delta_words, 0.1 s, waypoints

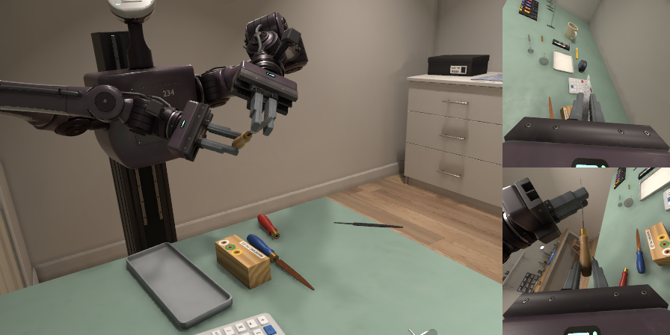R -47 199 752, 91 26 -31, -40 73 -56, 21. L 8 139 633, -10 50 -86, -88 -45 -16, 11. Camera 394, -2 32 95, 100 7 0

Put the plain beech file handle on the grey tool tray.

R right 1 up 5 near 6 tipnear 3 cw 4 tipleft 6 close 21 L left 3 down 3 away 3 tipaway 4 ccw 3 tipright 6 close 11
